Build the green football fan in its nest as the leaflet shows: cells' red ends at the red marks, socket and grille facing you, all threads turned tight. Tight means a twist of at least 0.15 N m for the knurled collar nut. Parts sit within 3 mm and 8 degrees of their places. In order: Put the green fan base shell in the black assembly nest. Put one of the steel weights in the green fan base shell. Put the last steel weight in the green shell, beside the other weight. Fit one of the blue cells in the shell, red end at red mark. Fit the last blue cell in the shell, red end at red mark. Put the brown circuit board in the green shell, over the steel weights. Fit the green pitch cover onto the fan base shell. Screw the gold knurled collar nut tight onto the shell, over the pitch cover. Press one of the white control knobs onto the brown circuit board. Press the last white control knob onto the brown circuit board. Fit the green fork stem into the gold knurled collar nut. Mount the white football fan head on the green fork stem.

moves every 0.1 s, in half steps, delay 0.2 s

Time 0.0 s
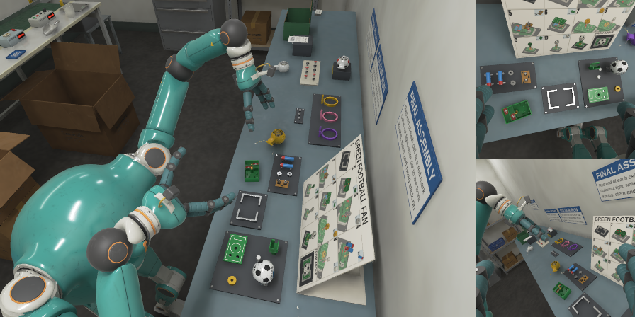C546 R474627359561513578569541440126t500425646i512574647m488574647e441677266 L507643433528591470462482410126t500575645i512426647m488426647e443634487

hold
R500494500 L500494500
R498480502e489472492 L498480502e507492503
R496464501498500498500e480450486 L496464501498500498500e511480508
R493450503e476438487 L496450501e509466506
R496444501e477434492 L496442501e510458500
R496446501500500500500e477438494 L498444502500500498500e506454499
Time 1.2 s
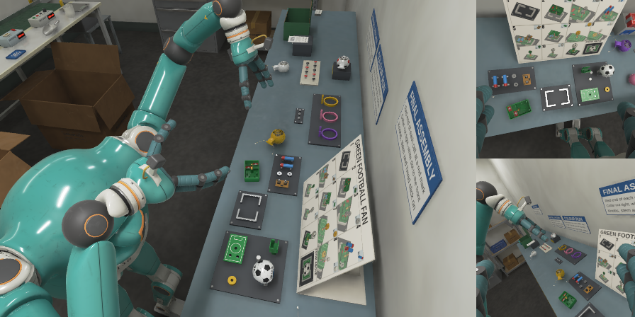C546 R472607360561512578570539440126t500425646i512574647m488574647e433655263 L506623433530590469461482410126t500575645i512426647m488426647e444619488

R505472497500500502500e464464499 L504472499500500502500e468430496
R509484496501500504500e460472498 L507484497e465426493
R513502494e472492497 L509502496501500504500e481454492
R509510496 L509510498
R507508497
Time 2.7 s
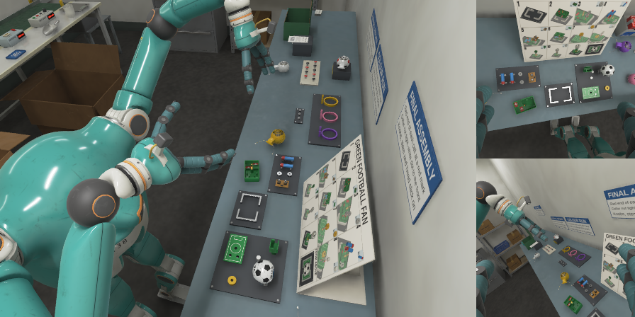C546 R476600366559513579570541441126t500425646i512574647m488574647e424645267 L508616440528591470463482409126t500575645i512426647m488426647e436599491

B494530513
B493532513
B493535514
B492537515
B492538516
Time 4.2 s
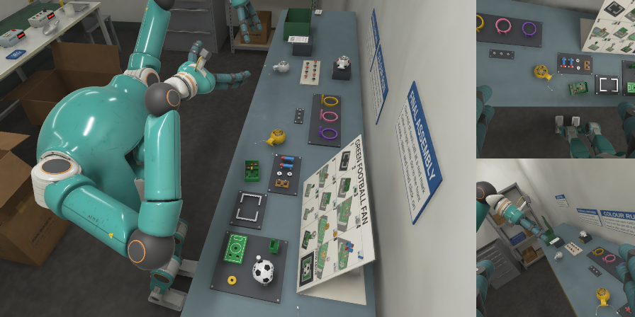C546 R483600434547513587578541452126t500425646i512574647m488574647e447644328 L504616512532591475477482405126t500575645i512426647m488426647e425599551

B499507503
hold
hold
hold
hold
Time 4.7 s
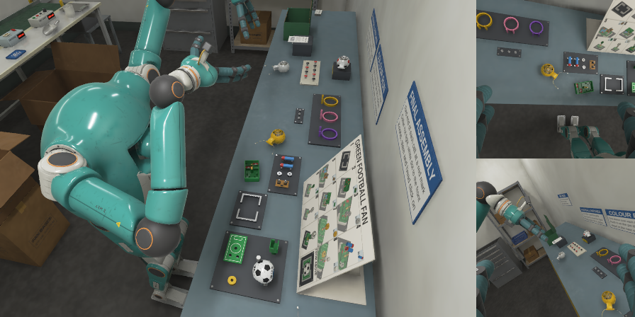C546 R484600439546513588578541453126t500425646i512574647m488574647e449644335 L503616518532591475478482404126t500575645i512426647m488426647e424599558

hold
E496502
E476509
E445522
E414534
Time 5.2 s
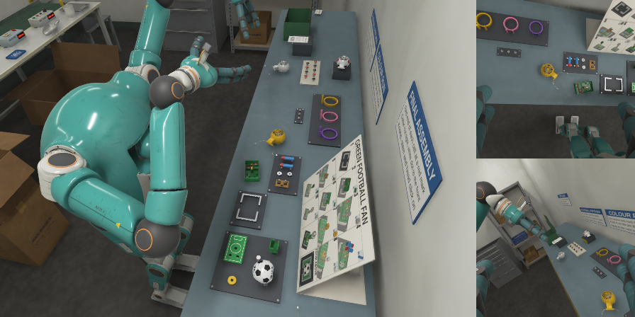C546 R484600439546513588578541453126t500425646i512574647m488574647e449644335 L503616517532591475478482404126t500575645i512426647m488426647e424599557

E396542
E396541
E417533
hold
hold
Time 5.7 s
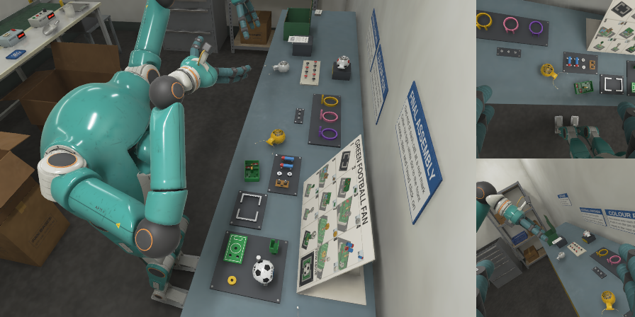C546 R484600439546513588578541453126t500425646i512574647m488574647e449644335 L503616517532591475478482404126t500575645i512426647m488426647e424599557

hold
hold
hold
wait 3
L503508503500502500500
L508522508500504500500
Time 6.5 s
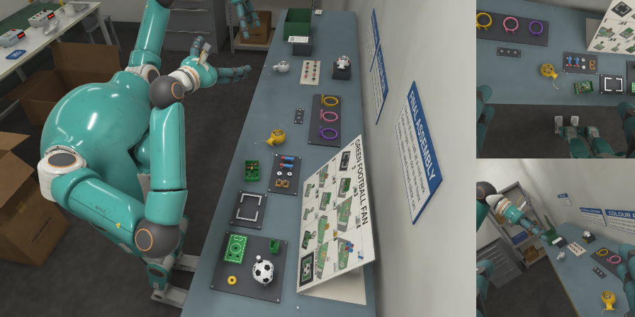C546 R484600439546513588578541453126t500425646i512574647m488574647e449644335 L503616517532591475478482404126t500575645i512426647m488426647e424599557

L513540513500508500500
L518558514500514500500e514538524
L522578514500518500500e518550527
L526596504500524500500e525564529
L526612490500532500500e537576526
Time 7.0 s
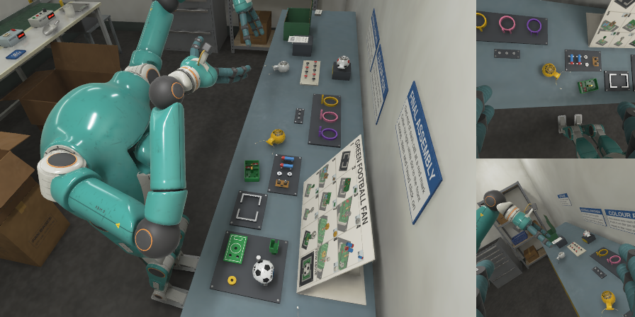C546 R484600439546513588578541453126t500425646i512574647m488574647e449644335 L506627520530591473470482406126t500575645i512426647m488426647e426604561

L526622471500538498500e542584523
L521630450499544496500e549590515
L517628422501550494500e560590503
Re500500500 L508624400500556492500e564590491
L496616384498558490500e563586481
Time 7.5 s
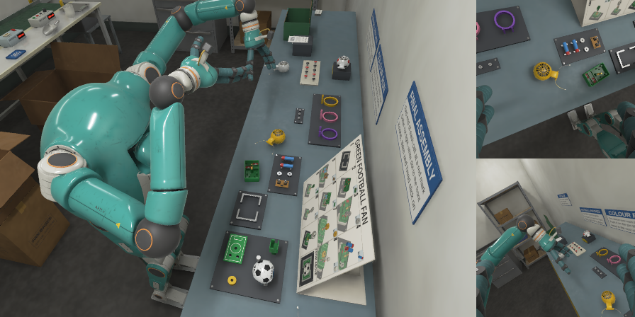C546 R484600439546513588578541453126t500425646i512574647m488574647e449644335 L513659513521591464440482422126t500575645i512426647m488426647e436625567

L485598374497560488500e563578471
L474586369497560486500e563572463
L465568373494558485500e556560458
L459556384494552485500e550550458
L461540400495546487500e542538460
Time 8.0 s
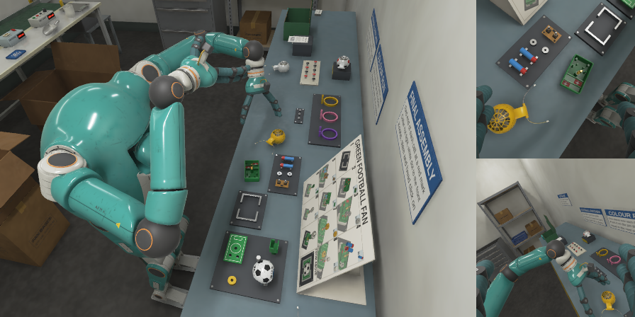C546 R484600439546513588578541453126t500425646i512574647m488574647e449644335 L509687480507589455406490466126t500575645i512426647m488426647e454648561

L463530420495536489500e533530466
L470516441496526491500e523520474
L480512466497516497500e513514485
L493504485498508498500
hold
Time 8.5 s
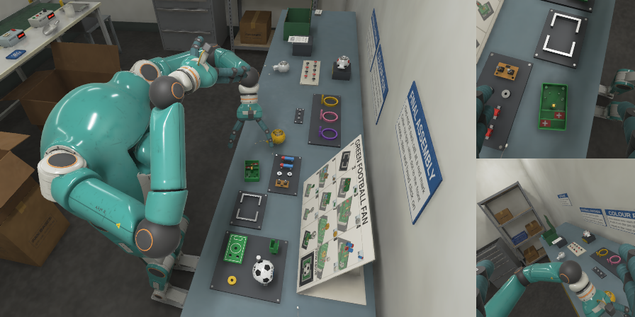C546 R484600439546513588578541453126t500425646i512574647m488574647e449644335 L500696457499587451400500501126t500575645i512426647m488426647e465658551

hold
hold
R498510484t500502500i500498500m500498500 L500514502t500497500i500503500m500503500
R494524464t500511500i500489500m500489500 L500532502t500489500i500511500m500511500
R490542439t500512500i500488500m500488500 L500556500t500488500i500512500m500512500
R490554420t500511499i500489499m500489499 L500568500t500489500i500511500m500511500
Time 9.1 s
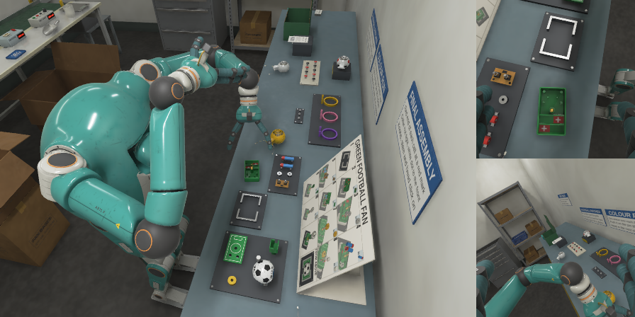C546 R483601438546513588578541453126t500425646i512573647m488573647e449645334 L500697456499586450400500503126t500575646i512427647m488427647e465659550

R488562414t500508499i500490499m500490499 L500560500t500492500i500511500m500511500
R487564417498500500500t500506500i500489500m500489500 L500540500t500494500i500511500m500511500
R487566417490502502500t500506500i500488500m500488500 L500522500500498500500t500495500i500511500m500511500
R487568419482504504500t500506500i500487500m500487500 Lt500494500i500510500m500510500
R488568421477504505500t500507500i500490500m500490500 Lt500493500i500504500m500504500
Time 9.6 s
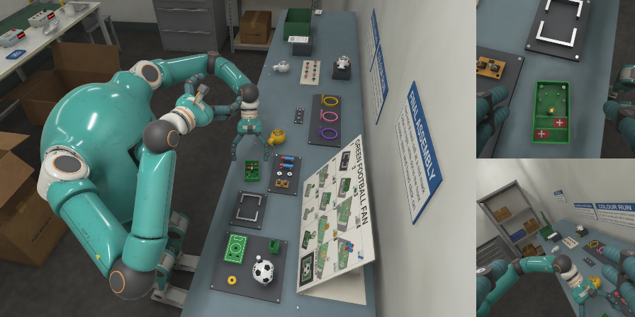C546 R480616418546514588578541453097t500441645i512555646m488555646e433661318 L500712456499587450400500503097t500559646i512445647m488445647e463666550

R490570422475506506500t500508500i500495500m500495500 Lt500492500i500504500m500504500
R491572424473506506500t500508500i500497500m500497500 Lt500497500i500500499m500500499
R489574427471506509500t500502500i500499500m500499500 Lt500494500i500509499m500509499
R490576428469508509500t500506500i500491499m500491499 Lt500500499i500502500m500502500
R490578430469508507500t500501500i500499500m500499500 Lt500497499
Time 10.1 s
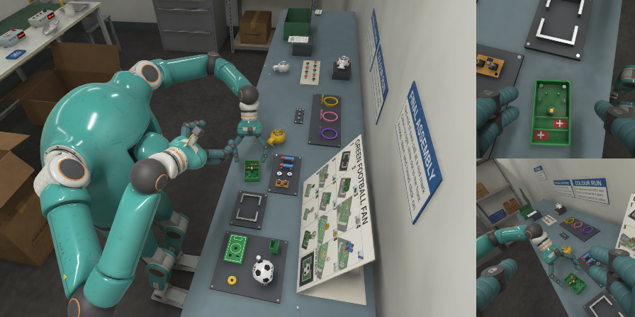C546 R477635396549533580574533441075t500451646i512543647m488543647e413666307 L500713456499586450400500502079t500550646i512453647m488453647e463666550

R489580435469508507500t500504500
R490582439469508507500 Lt500498500
R493586442471508507500i500502500m500502500 Li500499500m500499500
R492590446471508507500
R493596452470508505500t500501500e458510495
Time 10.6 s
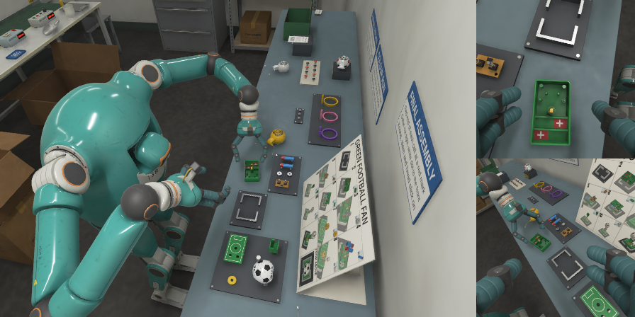C546 R474657377551558564567519428068t500456646i512541646m488541646e396666301 L500713456499586450400500502074t500547645i512456647m488456647e463666550

R494598458472508504500
R495598468477506505500
R497594478481504504500
R497578488488504503500
R499554494
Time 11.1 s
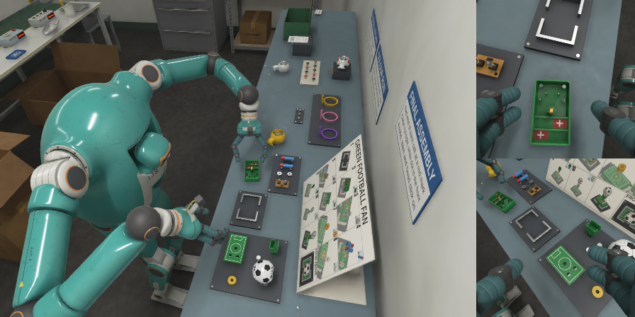C546 R473684364552574543561503421068t500457646i512542646m488542646e385669300 L500713456499587450400500502074t500546645i512455647m488455647e463666550

R500528498
hold
hold
hold
L500516500
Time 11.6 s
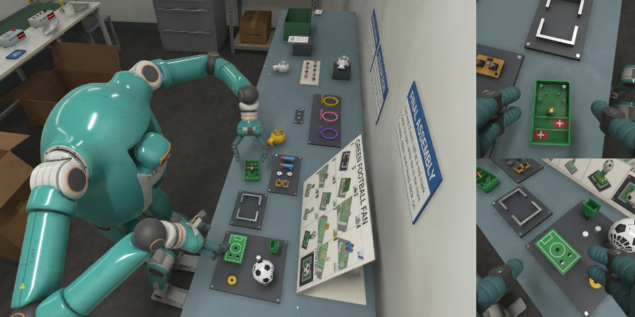C546 R472696362551576539560500420068t500457646i512542646m488542646e382673301 L500713456499587450400500502074t500546645i512455647m488455647e463666550

L502534502
L504546501
L504548501
L502546500
L502540500
L502528500
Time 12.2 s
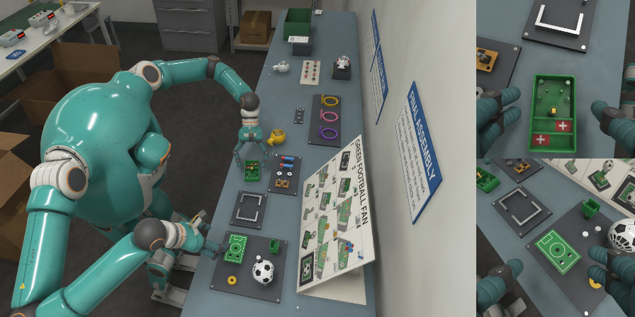C546 R472696362551577539560500420068t500457646i512542646m488542646e382673301 L500722457499587450400500502074t500546645i512455647m488455647e462671549

L500518502
L500508500
hold
hold
hold
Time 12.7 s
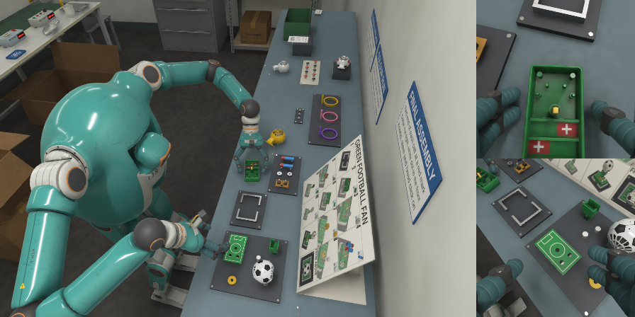C546 R472696362551577539560500420068t500457646i512542646m488542646e382673301 L501729457499587450400500502074t500546645i512455647m488455647e461674549

hold
Lt500496500i500504500m500504500
Lt500495500i500505500m500505500
Lt500495500
Lt500495500i500505500m500505500
Lt500495500i500505500m500505500
Lt500495500i500505500m500505500
Lt500495500i500505500m500505500
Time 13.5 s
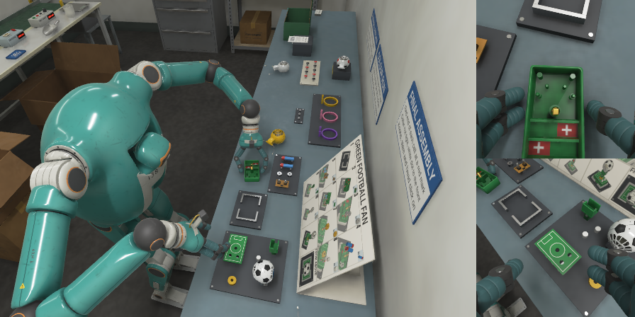C546 R472696362551577539560500420068t500457646i512542646m488542646e382673301 L501729457499587450400500502064t500541645i512460647m488460647e461674549

Lt500495500i500505500m500505500
Lt500499500i500501500m500501500
Lt500493499i500505499m500505499
Lt500487497i500509498m500509498
Lt500482496i500513497m500513497
L500498500
L500484500t500482496i500514498m500514498
L500466500i500513498m500513498
L500452500
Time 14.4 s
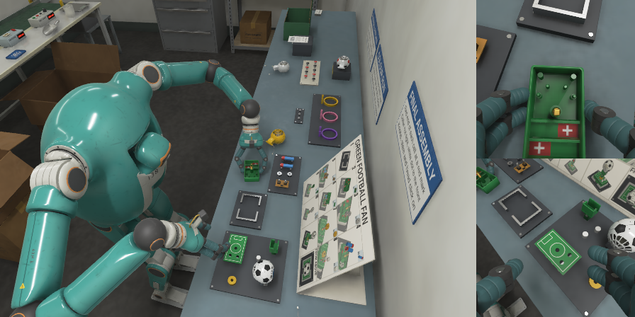C546 R472696362551577539560500420068t500457646i512542646m488542646e382673301 L501729457499587450400500502053t500536645i512466646m488466646e461674549

L500444502
L500440502
L500442498
L499448486500502500500
L497458468500506500500
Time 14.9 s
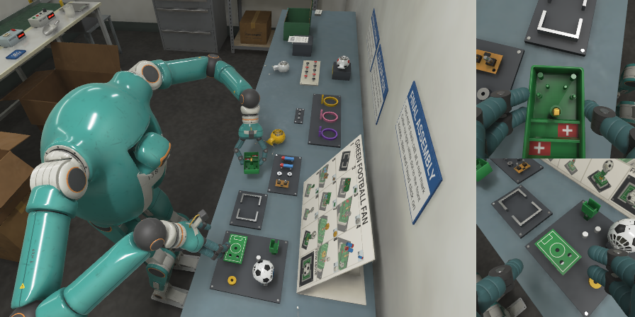C546 R472696362551576539560500420068t500457646i512542646m488542646e382673301 L501716457499587450400500502053t500535645i512466646m488466646e463668550

L495480435500510500500
L493500409500512500500
L493514397500512500500
L492520395500514500500
L491528399500512500500
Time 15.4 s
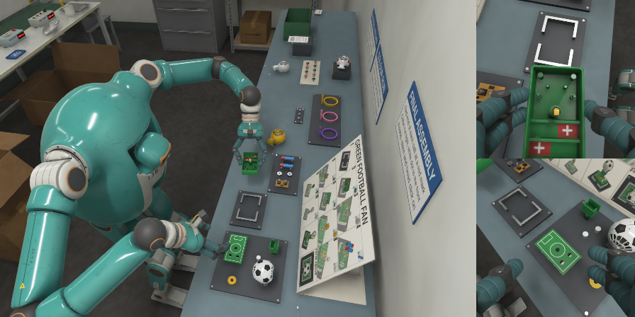C546 R472696362551577539560500420068t500457646i512542646m488542646e382673301 L500708444496587450400500508053t500535645i512466646m488466646e471668540

L493532405500512498500
L494538419498510498500
L496540439498508500500
L496534464500504500500
L498522484
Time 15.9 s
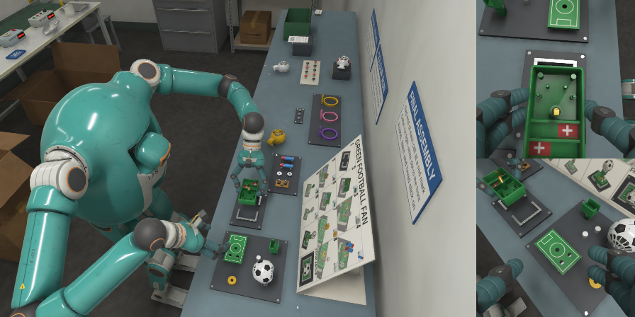C546 R472696362551577539560500420068t500457646i512542646m488542646e382673301 L498716418490586451402500520053t500535645i512466646m488466646e480675516

L499512496
hold
hold
hold
L502500500
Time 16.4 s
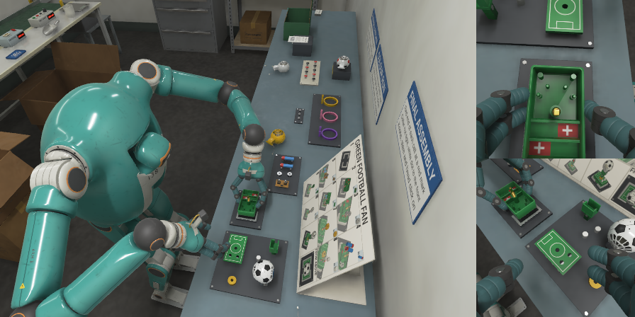C546 R472696362551577539560500420068t500457646i512542646m488542646e382673301 L497721412489586451402500522053t500535645i512466646m488466646e480678511

L502502500
L502504500
L500506500
L500508500
L500508500
L500508500
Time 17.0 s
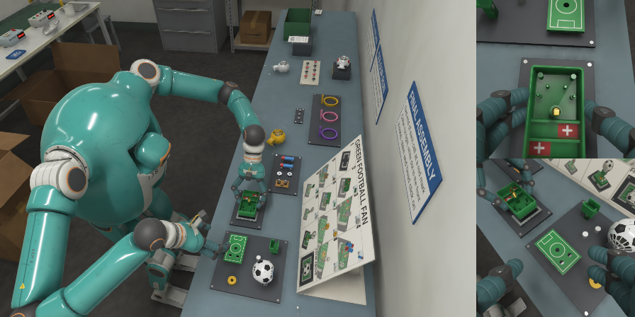C546 R472696362551577539560500420068t500457646i512542646m488542646e382673301 L497722412489586451402500522053t500535645i512466646m488466646e480678511

L500510500
L500510500
L500510498
L500500500
hold
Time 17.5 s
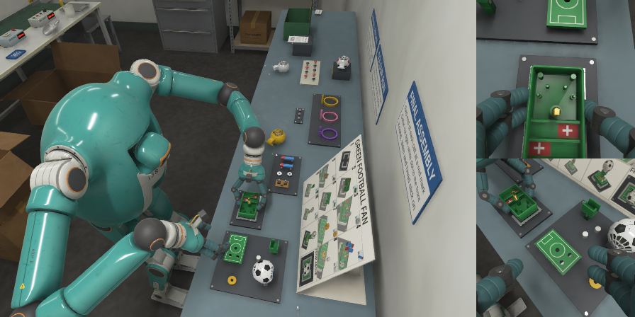C546 R472696362551577539560500420068t500457646i512542646m488542646e382673301 L498724412489586451402500521053t500535645i512466646m488466646e479679511

hold
hold
hold
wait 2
L498496498
L498494498
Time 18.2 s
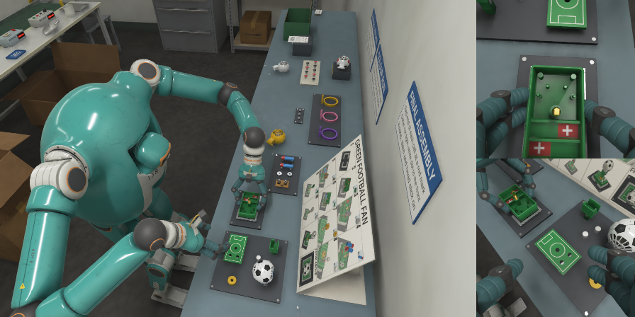C546 R472696362551577539560500420068t500457646i512542646m488542646e382673301 L498724412489586451402500521053t500535645i512466646m488466646e480679511

L500494498500500502500
L500498500
L500502500
L498506500
L500508500
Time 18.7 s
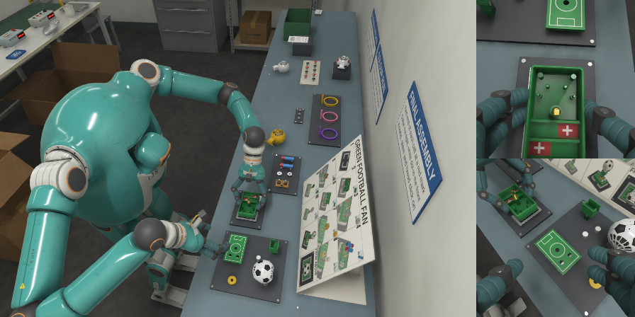C546 R472696362551577539560500420068t500457646i512542646m488542646e382673301 L497723412488586451402499521053t500535645i512466646m488466646e480679511

L500510500
L500510500
L500510500
L500510500
L500510500
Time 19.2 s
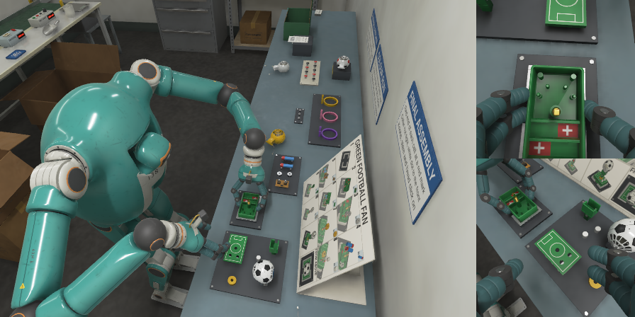C546 R472696362551577539560500420068t500457646i512542646m488542646e382673301 L497726412488587451402499522053t500535645i512466646m488466646e479680511

hold
L500500500
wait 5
Lt500483497
Lt500492499i500506499m500506499
Lt500501500i500499500m500499500
Lt500502500i500498500m500498500
Lt500503500i500497500m500497500
Lt500503500i500496500m500496500
Lt500504500i500495500m500495500
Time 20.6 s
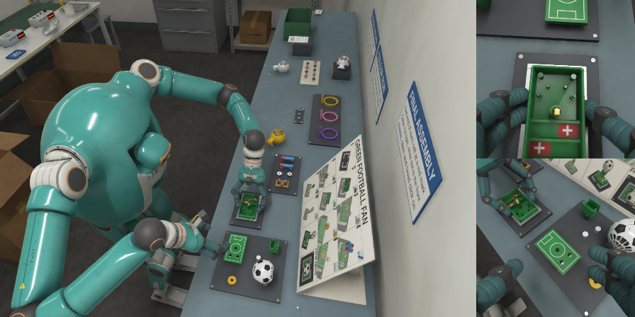C546 R472696362551577539560500420068t500457646i512542646m488542646e382673301 L497727412489587451402499522057t500538645i512464646m488464646e479681511

hold
Li500498500m500498500
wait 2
L500488500
L500472500
L503458503504492501500
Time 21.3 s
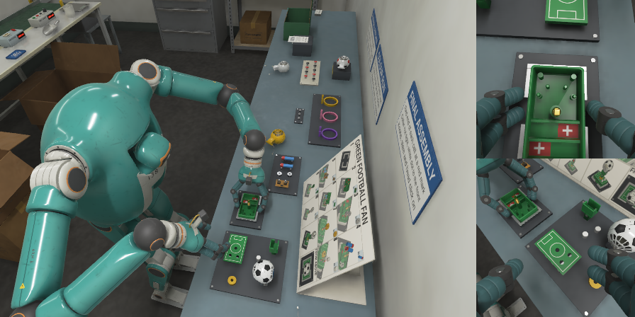C546 R472696362551577539560500420068t500457646i512542646m488542646e382673301 L497727412488587451402499522065t500542645i512459646m488459646e479681511

L504454507512478499500
L512456516520456499500
L521464528529434502500
L527472537531420503500
L532478542530414507500
